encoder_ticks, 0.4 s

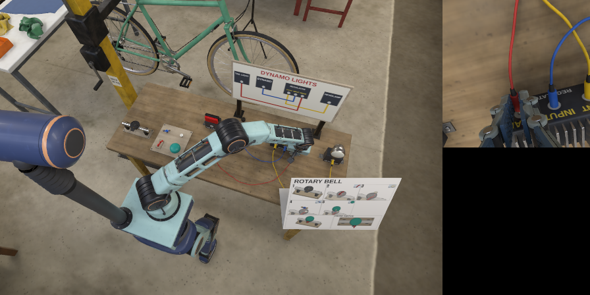R joints 46 56 -7 70 25 46 -66, 501 -481 902, 27 -1 -96, 0 100 -1, 10. Torso joints 399. Base. Camera -160 -368 2066, 44 19 -88, 33 -94 -4
2574,2685,1964,2843,2332,2575,1300,10,399,0,0,2048

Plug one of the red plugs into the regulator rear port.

2557,2710,1959,2788,2327,2598,1330,0,399,0,0,2048
